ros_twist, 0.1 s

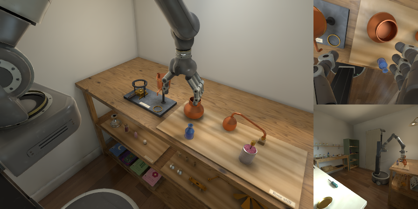R 550 -232 154, 1 -3 -100, 2 -100 3, 127, tips 0 -76 176, 30 74 178, 0 74 178, -30 74 178. Camera -56 -449 572, 70 39 -60, 48 -87 -1

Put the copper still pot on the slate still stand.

twist: {linear: {x: 0.128, y: -0.123, z: -0.061}, angular: {x: 0.04, y: 0.09, z: 0.15}}
gripper: {position: 0.127}
thumb: {thumb_x: 0.000, thumb_y: 0.000, thumb_z: 0.000}
index: {index_x: 0.000, index_y: 0.000, index_z: 0.000}
middle: {middle_x: 0.000, middle_y: 0.000, middle_z: 0.000}
ring: {ring_x: 0.000, ring_y: 0.000, ring_z: 0.000}
